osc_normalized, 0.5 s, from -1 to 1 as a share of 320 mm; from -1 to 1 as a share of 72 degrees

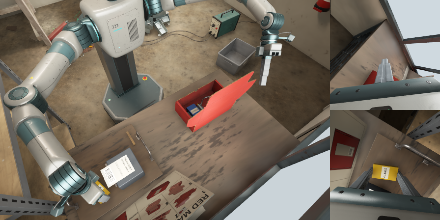R 706 -545 42, 0 0 -100, -98 -22 0, 84. L 824 289 171, 53 -47 -71, 53 -47 71, 0. Base. Camera 940 -400 811, -39 33 -86, 64 77 0

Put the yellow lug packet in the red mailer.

[0.000, -0.009, 0.223, 0.000, 0.000, 0.000, -0.24, 0.000, 0.000, 0.000, 0.000, 0.000, 0.000, 1.00, 0.000, 0.000, 0.000]
